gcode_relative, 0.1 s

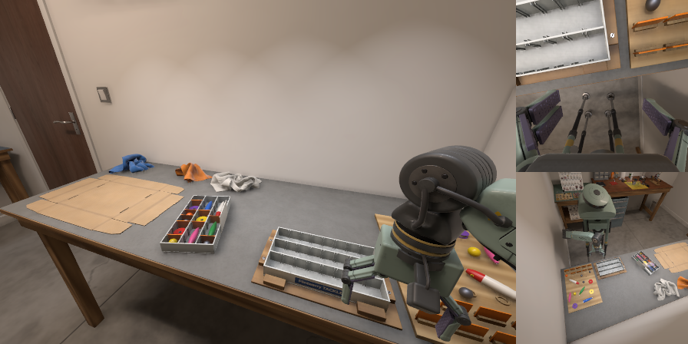R 524 -44 884, 0 0 -100, 0 -100 0, 120. Base. Head 29 23. Camera 237 45 1224, 80 45 -39, 49 -87 0

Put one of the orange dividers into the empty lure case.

M100 (base) 16.2 -10.4 1.8
